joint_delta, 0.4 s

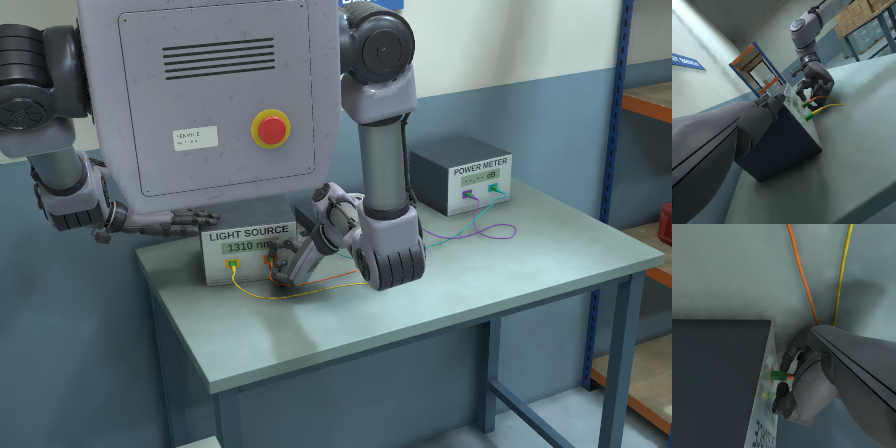R joints 1 7 90 55 -67 129, 504 -163 52, 66 75 -4, -22 14 -97, 6, tips 15 31 108, 22 61 110, 5 43 74, -11 40 66, -27 38 60. L joints 39 -6 43 57 -80 -95, 571 11 70, 4 -41 -91, -3 91 -42, 32, tips 56 -104 74, 31 -146 93, 5 -156 98, -20 -147 95, -44 -120 87. Torso joints 606. Base. Camera -971 153 789, 87 -28 -40, -32 -95 -3

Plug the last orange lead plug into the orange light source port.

R498499497504504496494t500506500i499494500m500500500r500500499l500500499 L494487501439507523484t499500500i498517516m500518517r502515515l500498498 T499 B500500500
